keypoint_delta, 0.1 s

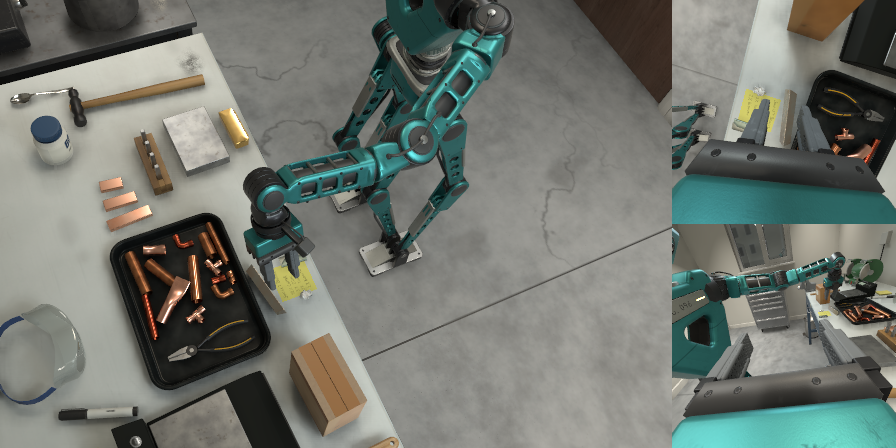R -40 997 1206, 47 7 -88, -88 0 -47, 94. L 7 1165 530, 16 93 -32, -84 -4 -54, 40. Camera 2168, 8 87 48, 100 -9 0

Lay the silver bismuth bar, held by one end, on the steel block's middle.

R500500500 L499516498497498494499499491
